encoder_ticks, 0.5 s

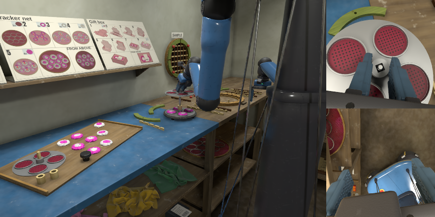R joints -3 24 85 0 -108 28, 572 -187 857, 0 0 -100, -42 -91 0, 94. L joints 4 5 114 -16 -80 -159, 578 309 933, 59 31 -74, 46 -89 0, 27. Torso joints 670. Base. Camera -789 405 1233, 95 1 -30, 0 -100 -1
2011,2316,3012,2049,819,2370,94,2091,2110,3344,1868,1135,235,27,670,0,0,2048

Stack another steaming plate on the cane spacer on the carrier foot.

2011,2315,3013,2049,819,2370,94,2091,2082,3278,1862,1226,262,19,670,0,0,2048
